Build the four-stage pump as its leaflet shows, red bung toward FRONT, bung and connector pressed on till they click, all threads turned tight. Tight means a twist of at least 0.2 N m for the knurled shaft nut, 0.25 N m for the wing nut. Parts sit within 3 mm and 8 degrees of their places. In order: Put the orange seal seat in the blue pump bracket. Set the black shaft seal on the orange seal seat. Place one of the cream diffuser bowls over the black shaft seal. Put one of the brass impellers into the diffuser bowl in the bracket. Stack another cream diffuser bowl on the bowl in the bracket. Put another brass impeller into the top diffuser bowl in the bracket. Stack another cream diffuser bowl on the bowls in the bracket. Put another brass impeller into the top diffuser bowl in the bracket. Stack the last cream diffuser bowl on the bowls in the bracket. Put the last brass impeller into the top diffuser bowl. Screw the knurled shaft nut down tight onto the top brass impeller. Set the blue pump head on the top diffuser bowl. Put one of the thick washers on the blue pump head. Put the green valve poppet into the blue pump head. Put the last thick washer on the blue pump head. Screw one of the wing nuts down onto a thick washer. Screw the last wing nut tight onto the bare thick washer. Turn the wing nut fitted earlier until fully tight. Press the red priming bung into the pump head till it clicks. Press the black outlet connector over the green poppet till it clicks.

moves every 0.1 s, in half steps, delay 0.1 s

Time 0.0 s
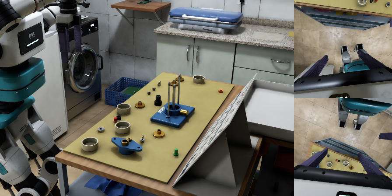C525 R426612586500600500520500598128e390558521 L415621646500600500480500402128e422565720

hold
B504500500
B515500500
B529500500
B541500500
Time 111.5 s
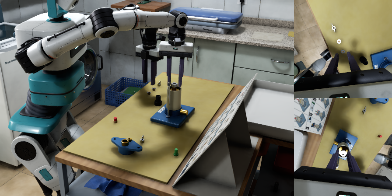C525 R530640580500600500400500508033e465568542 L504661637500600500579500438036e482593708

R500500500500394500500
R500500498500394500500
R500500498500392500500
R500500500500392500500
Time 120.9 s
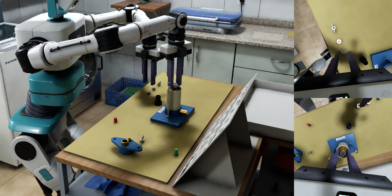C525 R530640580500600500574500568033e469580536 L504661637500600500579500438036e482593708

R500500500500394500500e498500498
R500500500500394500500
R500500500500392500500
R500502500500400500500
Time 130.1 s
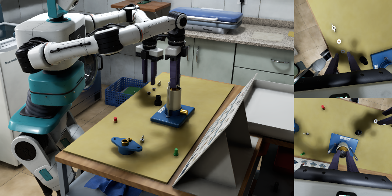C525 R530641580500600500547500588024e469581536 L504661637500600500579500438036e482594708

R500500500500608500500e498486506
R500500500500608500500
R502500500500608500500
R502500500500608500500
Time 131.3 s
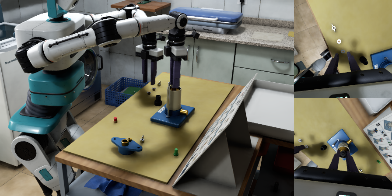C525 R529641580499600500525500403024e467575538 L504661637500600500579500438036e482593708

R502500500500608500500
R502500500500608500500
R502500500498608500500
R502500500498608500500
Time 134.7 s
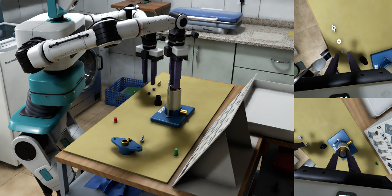C525 R530641580500600500540500409033e468575538 L504661637500600500579500438036e482594708

R500500500500400500500
R502500500500400500500
R500500500500400500500
R500500500500408500500
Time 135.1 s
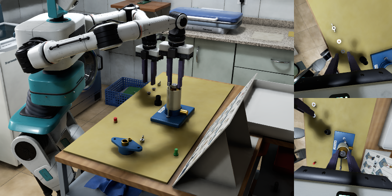C525 R530641580500600500593500463033e468578537 L504661637500600500579500438036e482594708

R500500500500444500500
R500500500500482500500
hold
R500500500500500500467
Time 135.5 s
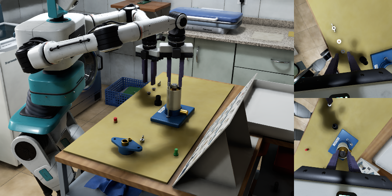C525 R530641580500600500600500497033e468579537 L504661637500600500579500438036e482594708

hold
hold
R502500500500502500500
R502500500500508500500
R502500500500542500500
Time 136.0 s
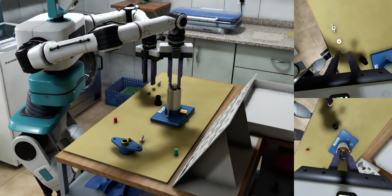C525 R530641580500600500600500497025e468579537 L504661637500600500579500438036e482594708

R502500500500578500500
R502500500500594500500e496486506
R502500500500598500500
R502500500500598500500
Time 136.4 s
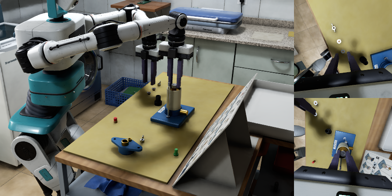C525 R530641580500600500586500450025e468577537 L504661637500600500579500438036e482594708

R502500500500598500500
R502500500500598500500
R502500500500592500500
R502500500500556500500
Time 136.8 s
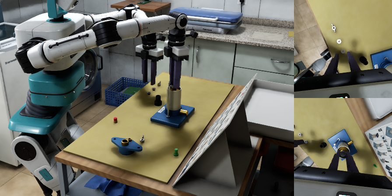C525 R530641580500600500529500404025e468575538 L504661637500600500579500438036e482594708

R502500500500520500500
hold
hold
R502500500500530500500
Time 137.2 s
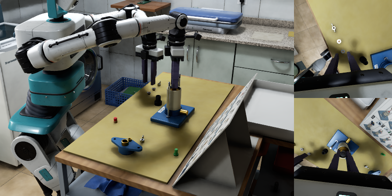C525 R530641580499600500503500400025e467575538 L504661637500600500579500438036e482594708

R502500500500562500500
R502500500500572500500
R502500500500574500500
R502500500500574500500e496484506
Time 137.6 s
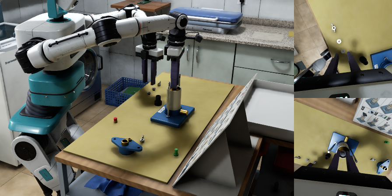C525 R530641580499600500467500406025e467574539 L504661637500600500579500438036e482594708

R502500500498570498500
R502500500498554498500
R500500500500488500500 L500500500
hold
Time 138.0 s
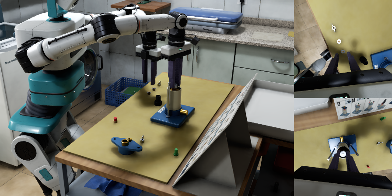C525 R530641580500600500426500433025e466571540 L504661637500600500579500438036e482593708

hold
hold
hold
R500500502502538502500
R500500502502578500500
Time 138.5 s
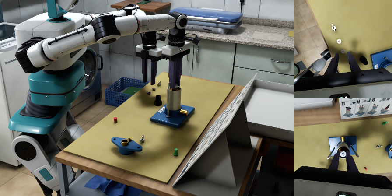C525 R530641580500600500436500424024e467572539 L504661637500600500579500438036e482593708

R500500502500592500500
R500500500500592500500
R502500500500594500500
R502500500500588500510
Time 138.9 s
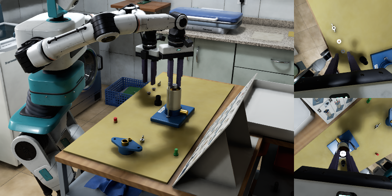C525 R530641580500600501403500476025e466570540 L504661637500600500579500438036e482593708

R502500500500554500508
R502500500500520500500
hold
hold
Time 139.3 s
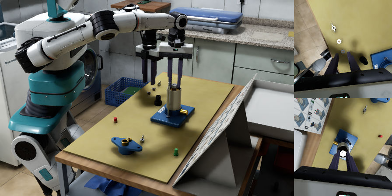C525 R530641580500600501402500517024e465569541 L504661637500600500579500438036e482593708

hold
R498496500
R498476500
R500452500
